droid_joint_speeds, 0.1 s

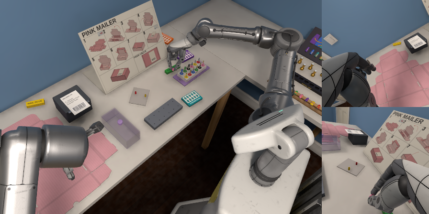R joints 50 96 -50 105 124 -49 -9, 576 -433 88, -12 30 -95, 88 47 4, 0, tips 17 40 134, 18 60 135, 7 48 68, -11 46 60. L joints 98 88 -55 109 -86 91 -134, 509 281 335, 0 0 -100, -100 0 0, 104, tips 9 10 133, 25 -112 135, 6 -113 135, -11 -113 131. Torso joints 519. Camera 143 417 977, 30 -54 -78, -82 -56 7

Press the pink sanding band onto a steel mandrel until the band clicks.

[-0.03, -0.03, -0.02, -0.99, 0.86, -0.76, -0.81, 1.00, 0.000, 0.000, 0.000, 0.000, 0.000, 0.000, 0.000, 0.000, 0.000, 0.000, 0.000, 0.000, -0.02, 0.00, -0.01, 0.02, -0.01, -0.02, 0.01, 0.00, 0.000, 0.000, 0.000, 0.000, 0.000, 0.000, 0.000, 0.000, 0.000, 0.000, 0.000, 0.000, 0.010]
